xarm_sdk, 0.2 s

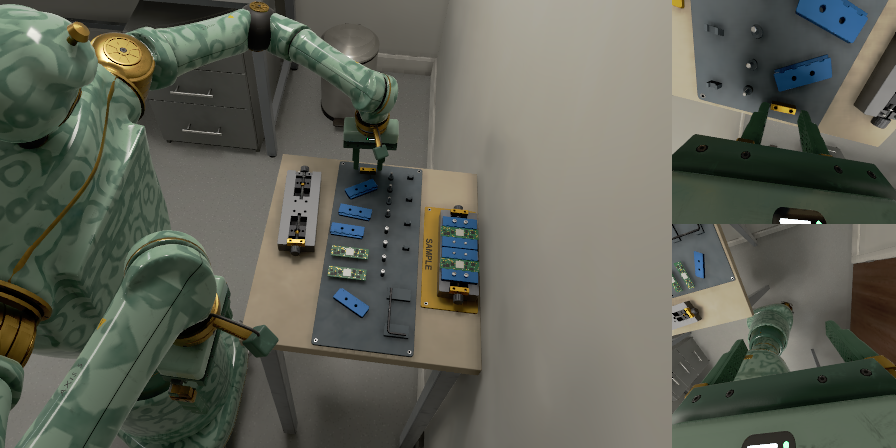R 348 -212 1155, 0 0 -100, 0 -100 0, 110. L 503 353 886, 0 0 -100, -100 -7 0, 41. Base. Camera 525 -419 1804, -6 55 -83, 99 13 1
right.set_servo_cartesian([347.8, -212.0, 1154.9, -180.0, 0.0, 0.0])
right.set_gripper_position(850)
left.set_servo_cartesian([503.4, 352.8, 885.5, -179.8, 0.2, -85.9])
left.set_gripper_position(318)
base.move(0.0, 0.0, 0.0)

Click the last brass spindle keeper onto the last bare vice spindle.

right.set_servo_cartesian([348.0, -212.2, 1154.8, -180.0, 0.0, 0.0])
left.set_servo_cartesian([504.2, 351.8, 876.0, -179.9, 0.6, -86.4])
base.move(-0.1, 0.0, 0.0)
